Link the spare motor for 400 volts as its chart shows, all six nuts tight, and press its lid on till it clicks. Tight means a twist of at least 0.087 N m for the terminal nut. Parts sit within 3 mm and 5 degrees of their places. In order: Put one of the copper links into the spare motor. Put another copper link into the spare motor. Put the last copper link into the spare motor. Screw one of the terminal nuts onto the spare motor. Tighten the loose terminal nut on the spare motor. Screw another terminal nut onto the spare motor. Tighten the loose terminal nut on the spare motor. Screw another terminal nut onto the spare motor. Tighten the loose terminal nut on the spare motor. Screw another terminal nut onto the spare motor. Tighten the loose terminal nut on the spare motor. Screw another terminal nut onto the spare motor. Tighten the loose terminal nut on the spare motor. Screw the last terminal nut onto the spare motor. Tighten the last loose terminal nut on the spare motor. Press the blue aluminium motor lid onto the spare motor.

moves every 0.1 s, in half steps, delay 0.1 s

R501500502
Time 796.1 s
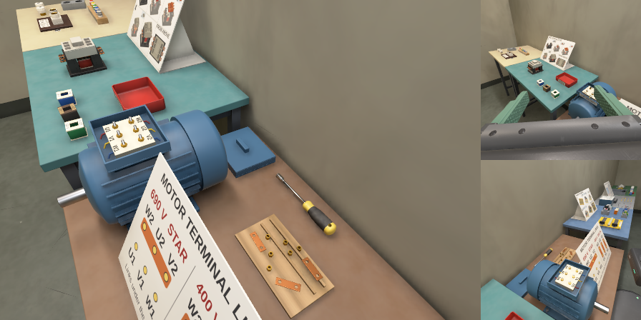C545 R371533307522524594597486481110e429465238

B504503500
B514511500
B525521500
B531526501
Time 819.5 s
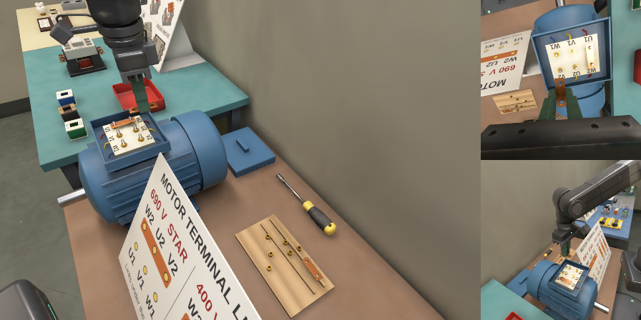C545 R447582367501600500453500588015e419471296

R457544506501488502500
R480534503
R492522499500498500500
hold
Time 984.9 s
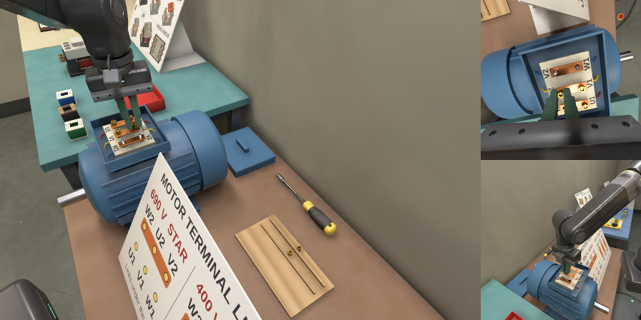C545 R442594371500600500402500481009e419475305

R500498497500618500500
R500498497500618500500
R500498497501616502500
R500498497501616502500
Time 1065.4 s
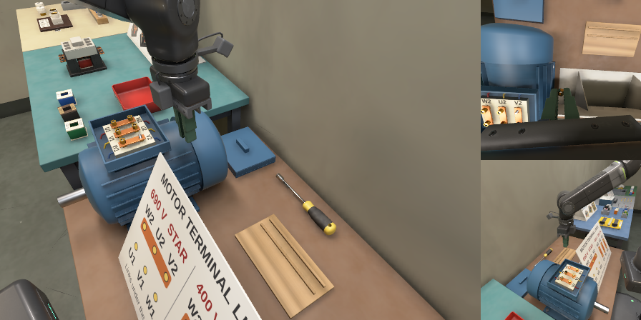C545 R469584355500600500574500433009e426470292

R395502541501448502500
R421524532501462502500
R448534521501476502500
R473534514500488503500
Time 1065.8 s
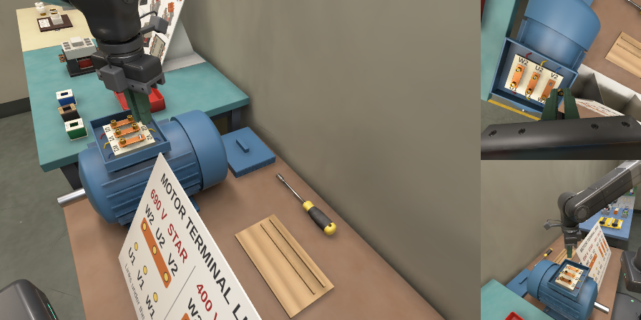C545 R449585362501600500592499461009e420471295

R489524506
R497512500
hold
R500498497502500499500
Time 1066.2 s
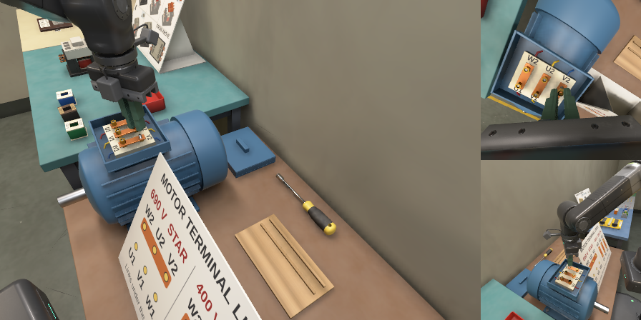C545 R447590364499600500593500464009e420472298

hold
hold
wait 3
R502500496
hold
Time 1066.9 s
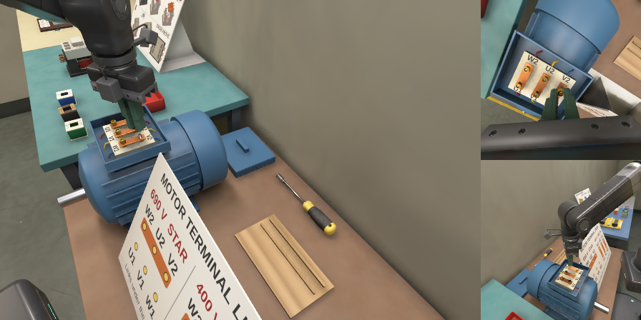C545 R447590364500600500593500464009e420472298

hold
hold
R500502500
R500508500
R499510498
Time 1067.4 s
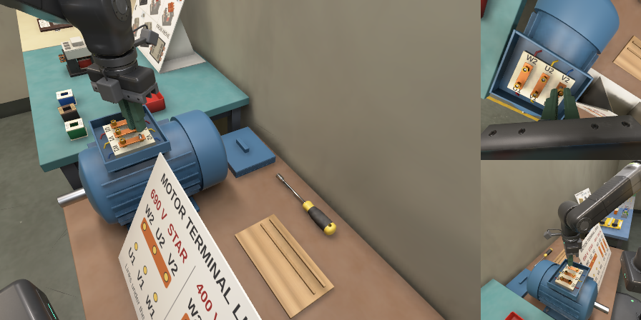C545 R447590364500600500593500464009e420472299

R500508497
R500508497
R500508497500508500500
R499504498500548500500
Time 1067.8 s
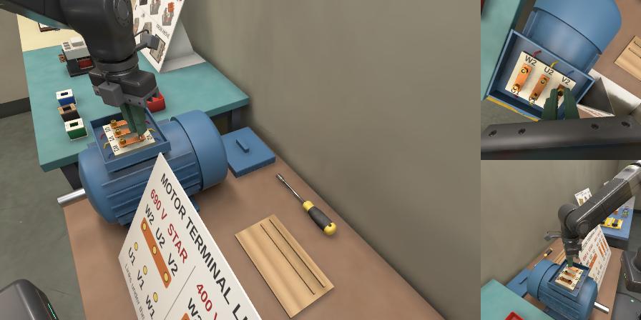C545 R447593364500600500593500463009e421472300

R500500500500588500500
R500500500500608500500
R500500500500612500500
R500500500500612500500
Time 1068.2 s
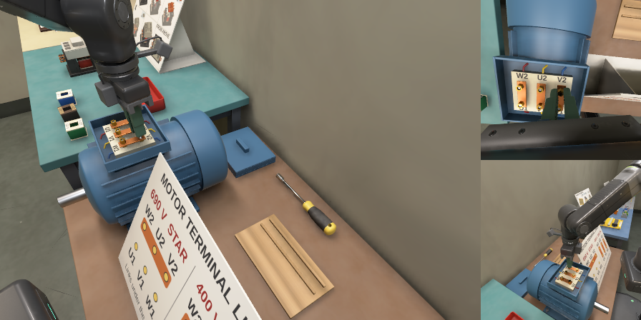C545 R447593364500600500552500415009e421472300

R502500499501612502500
R502500499501612502500
R502500499500612500500
R502500499500612500500
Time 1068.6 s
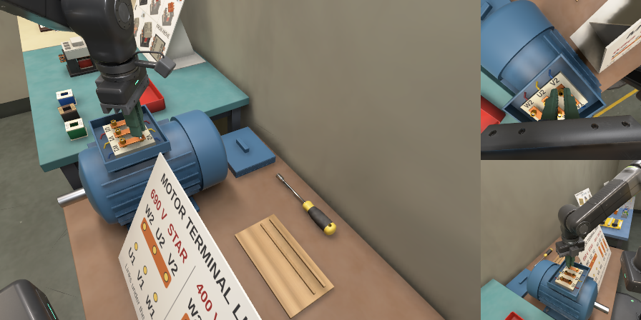C545 R447593364500600500471500404009e421472300

R502500499500612500500
R502500499500614500500
R502500499500614500500
R502500499500612500500
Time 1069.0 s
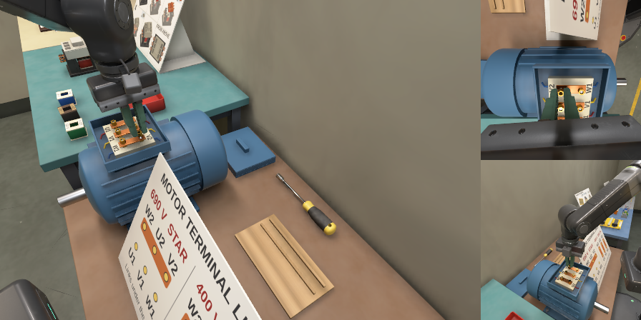C545 R447593364500600500409500458009e421472300

R502500499500612500500
R502500499500612500500
R502500499500612500500
R502500499500612500500
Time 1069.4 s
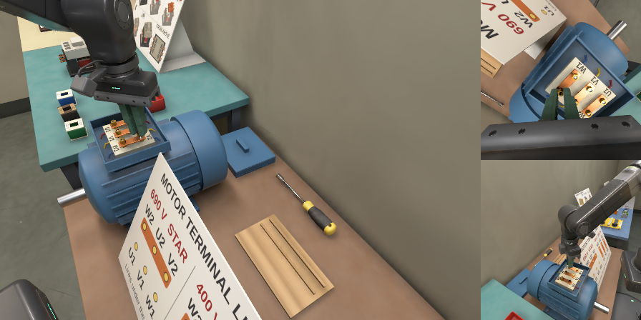C545 R447593364500600500408500539009e421472300

R502500499500612500500
R502500499500612500500
R500500497500612500500
R500500497500612500500
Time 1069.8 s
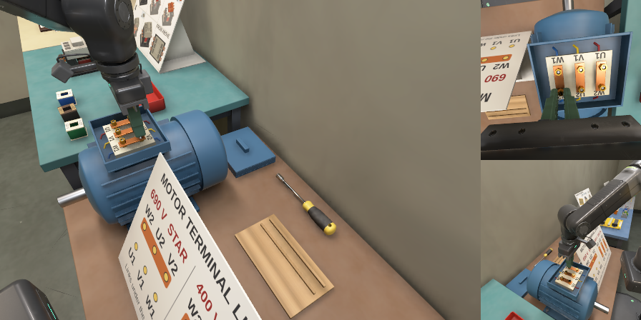C545 R447593364500600499467501594009e421473300

R500500497500614500500
R500500497500614500500
R500500497500612500500
R499500498500612500500
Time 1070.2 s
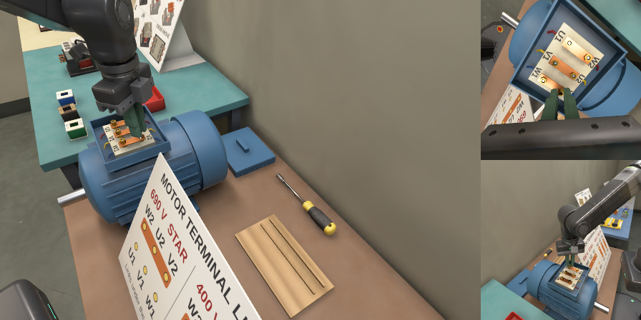C545 R447593364500600499549501587009e421472300

R500500500500612500500
R500500500500612500500
R500500500502604499500
R500500500502566499500
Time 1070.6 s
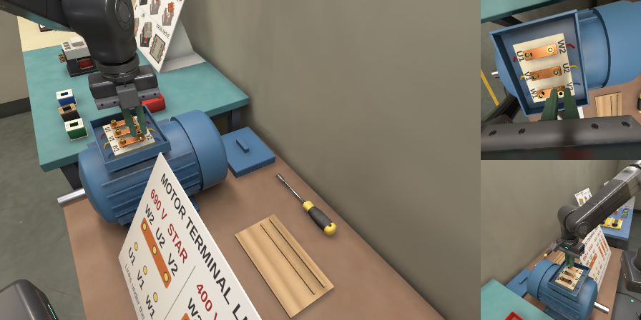C545 R447593364500600499597500523009e421473300

hold
R500500500500504500500
hold
hold
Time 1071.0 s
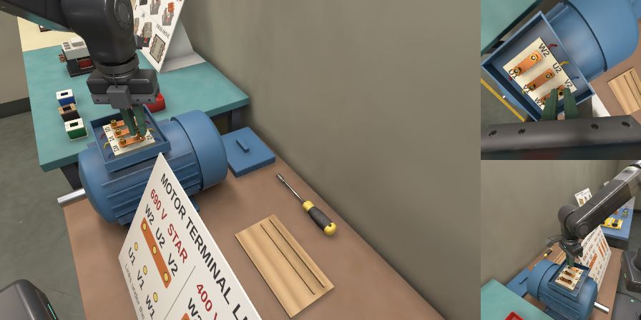C545 R447593364500600499600500503009e421473300

R500500500501500502510
R500500500501500502507
R500500500502498499500
hold
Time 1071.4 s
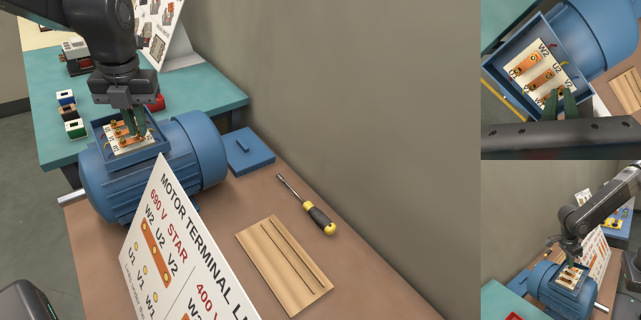C545 R447593364500600500600500503009e421472300

hold
R500500497
R500500497500492500500
R500498497500452500500
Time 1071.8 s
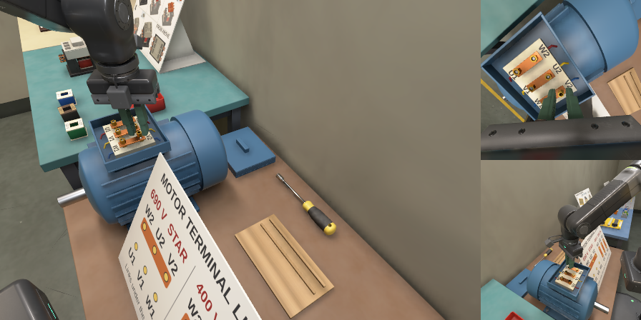C545 R447593364500600500600500505016e421473300

R500498497500408500500
R500500497500388500500
R500500497500384500500
R500500500500382500500
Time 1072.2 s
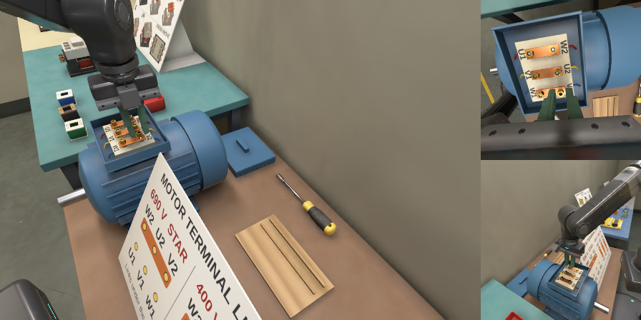C545 R447593364500600500576500565016e421473300

R500500500500382500500
R500500497500382500500
R500500497500384500500
R500498497500384500500
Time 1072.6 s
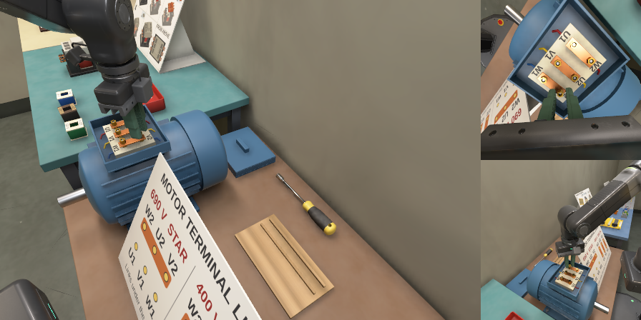C545 R447594364500600500509500600016e421473300

R499500498500382500500
R500500497500382500500
R500500497500384500500
R500498497500384500500
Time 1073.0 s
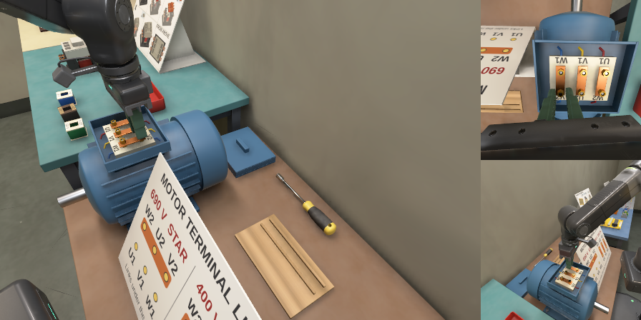C545 R447594364500600500422500563016e421473300

R499498498500382500500
R500500500500382500500
R502500499502384499500
R500500497502384499500
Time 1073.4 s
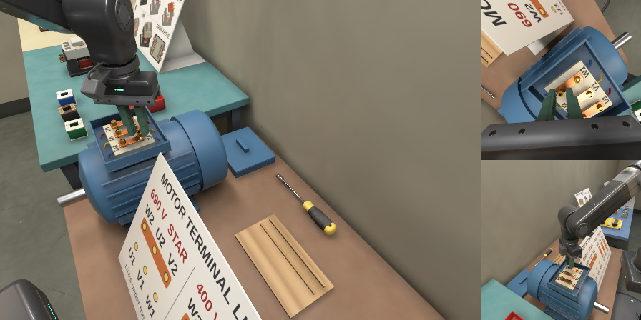C545 R447594364500600500402500481016e421473301

R500500497500384500500
R499500498500382500500
R500500497500382500500
R500498497502384499500
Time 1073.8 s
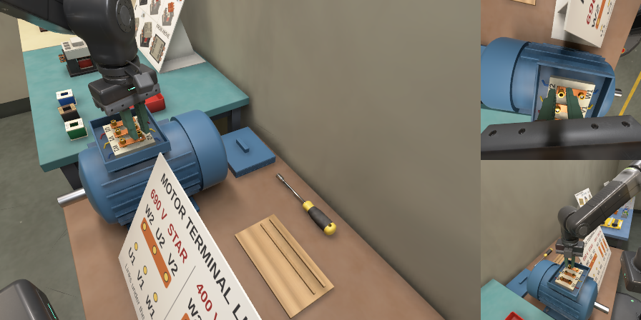C545 R447594364500600500452500413016e421473301

R500498497502384499500
R499500498500382500500
R499500498500390500484
R502500499500432500500
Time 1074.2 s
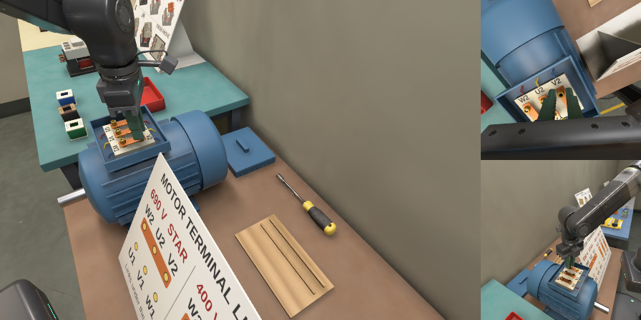C545 R447594364500600500535500406016e421473301

R500498497502476499500
hold
R500498497500500500500
hold
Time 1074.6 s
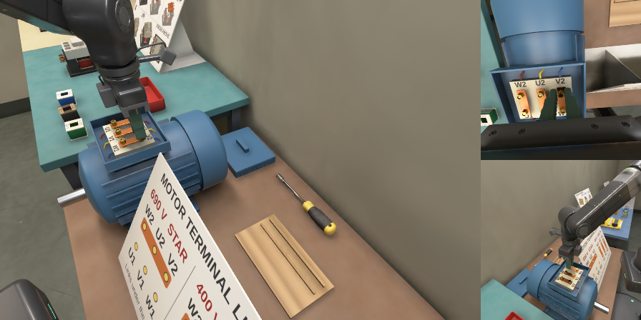C545 R447594364500600500553500415009e421473301

R499498498500508500500
R499498498500548500500
R499500498500592500500
R499500498500614500500
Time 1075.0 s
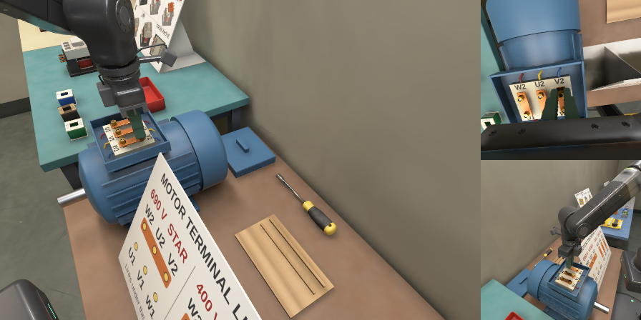C545 R447594364500600500531500405009e421473301

R499500498500618500500
R500500500500618500500
R500500500501616502500
R500500500501616502500
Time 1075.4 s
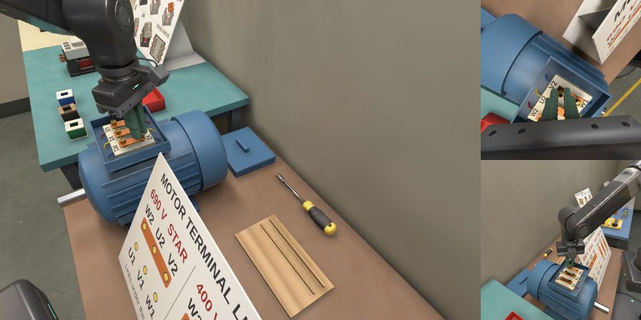C545 R447594364500600500447500415009e421473301

R500500500500618500500
R500500500500618500500
R500500500500618500500
R500500500500618500500
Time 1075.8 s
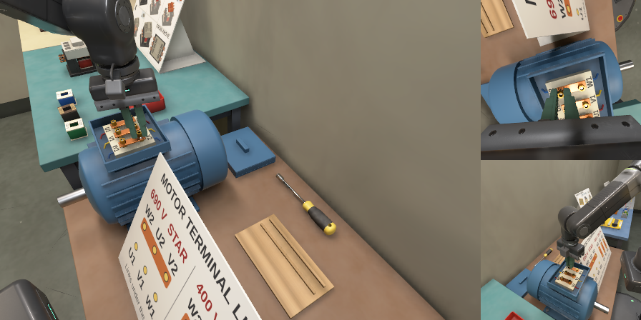C545 R447594364500600500401500486009e421473301

R500500500503618500500
R500500500503618500500
R500500500500616500500
R502500499500616500500
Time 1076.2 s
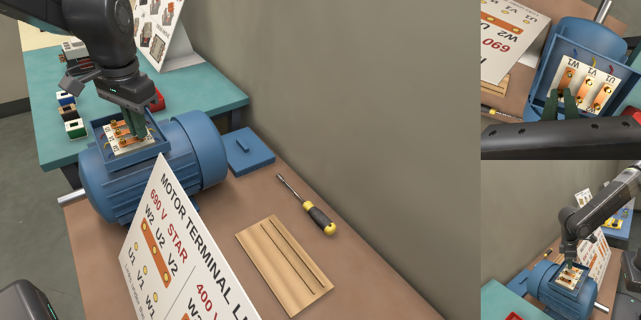C545 R447594364500600500419500559009e421473301

R502500499500618500500
R502500499501618502500
R502500499503618500500
R502500499502618499500
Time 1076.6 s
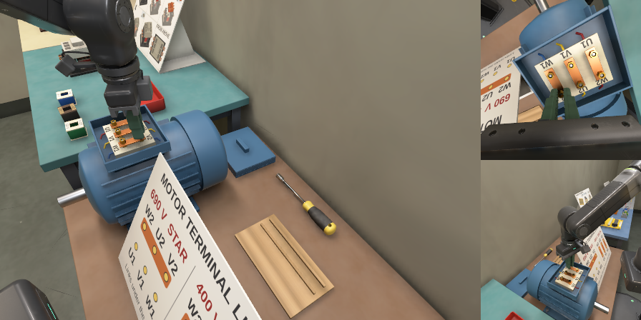C545 R447594364500600500504500600009e421473301

R502498499500618500500
R502498499500616500500
R502500499500616500500
R502500499500618500500
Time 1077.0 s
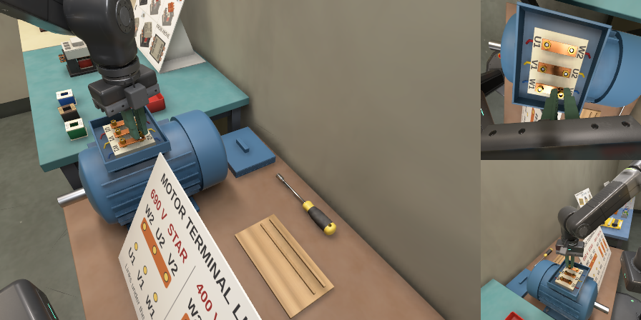C545 R447594364500600500579500561009e421473301

R502500499500610500510
R500500497500568500507
R500498497500524500500
R500498497502504499500
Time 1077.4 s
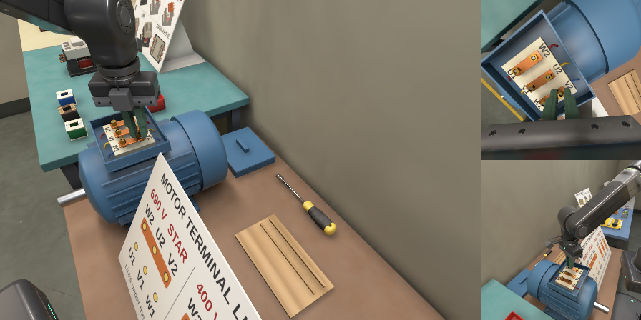C545 R447595364499600500600501502019e421473301

R500498500502492499500
R499500498500452500500
R500500497500408500500
R500498497500386500500
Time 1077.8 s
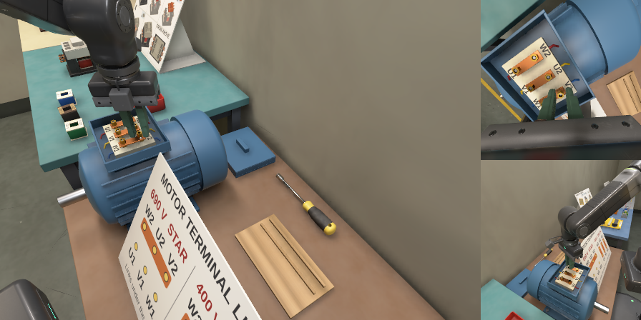C545 R447595364500600500597500526016e421473301

R500498497500384500500
R499500498500384500500
R499500498500382500500
R500498497500382500500
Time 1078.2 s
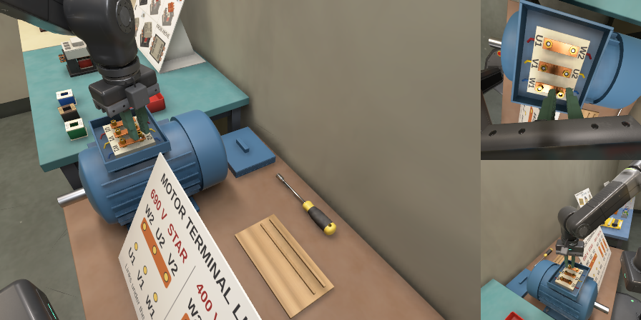C545 R447595364500600500543500590016e421473301

R500498497500382500500
R502498499500384500500
R502500499500384500500
R500500497500382500500
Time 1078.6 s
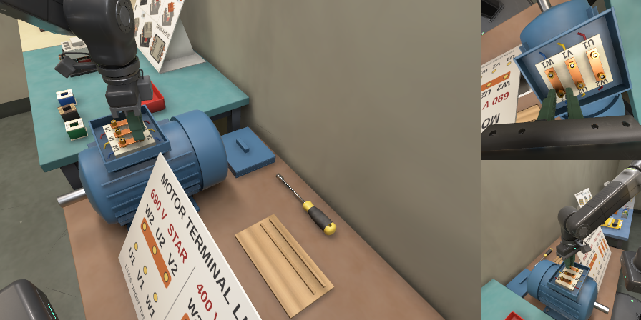C545 R447594364500600500458500591016e421473301

R499498498500382500500
R499498498502384499500
R500498497502384499500
R500498497500382500500
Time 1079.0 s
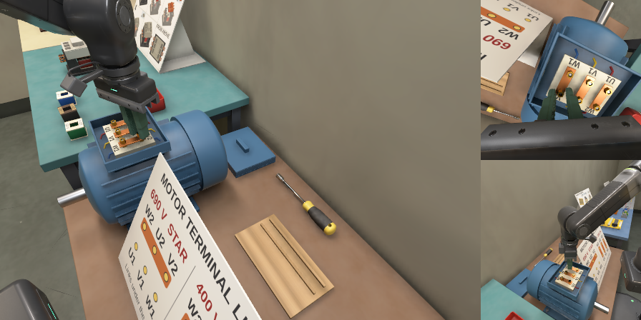C545 R447594364500600500404500527016e421473301

R500500497500382500500
R500500497500384500500
R500498497500384500500
R499498498500384500500
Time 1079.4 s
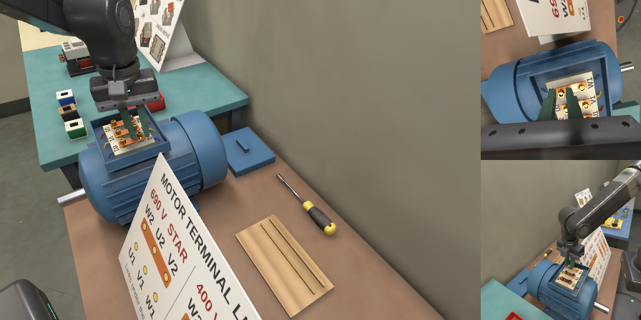C545 R447594364500600500418500443016e421473301

R499500498502382499500
R502500499502382499500
R500498497499384498500
R500498497499384498500
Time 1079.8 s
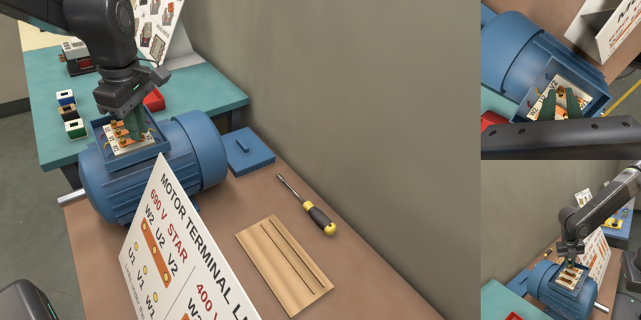C545 R447595364500600500491500400016e421473301

R499498498500390500484
R500498497501430502500
hold
hold
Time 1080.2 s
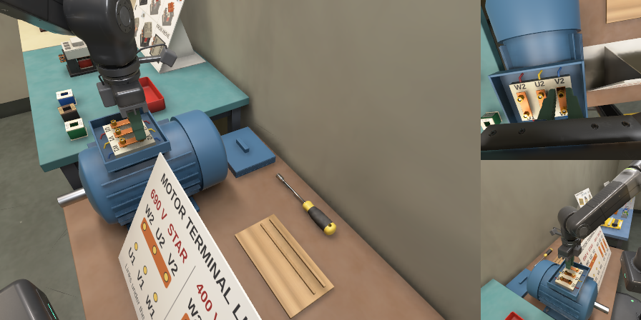C545 R447594364499600500552500414010e421473301

hold
hold
hold
hold
R500500500500548500500
